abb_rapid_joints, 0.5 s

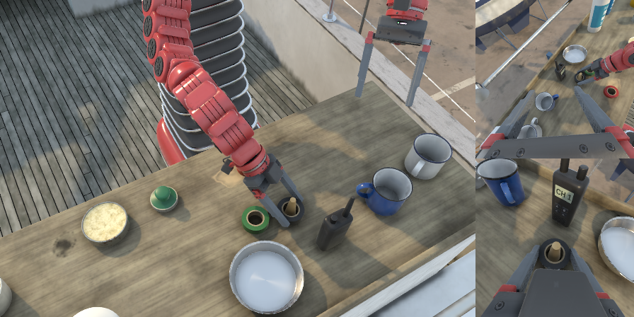R joints -8 9 15 18 50 -22 -33, 713 -141 31, 57 35 -75, 52 -86 0, 61. L joints -16 15 27 24 73 -33 159, 698 43 291, 50 -47 -73, -76 -64 -11, 80. Torso joints 738. Camera 1039 -456 839, -51 28 -81, 48 88 0
T_ROB_R: MoveAbsJ [-8.5,8.8,15.3,18.5,49.7,-22.2,-33.2], vmax, fine, tool0;
T_ROB_R: g_MoveTo 60.6;
T_ROB_L: MoveAbsJ [-16.4,15.5,26.9,24.2,72.6,-32.8,158.9], vmax, fine, tool0;
T_ROB_L: g_MoveTo 80.0;
Set_torso [737.7];

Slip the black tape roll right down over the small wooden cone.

T_ROB_R: MoveAbsJ [-8.9,8.8,14.9,17.8,49.5,-21.5,-34.8], vmax, fine, tool0;
T_ROB_R: g_MoveTo 79.6;
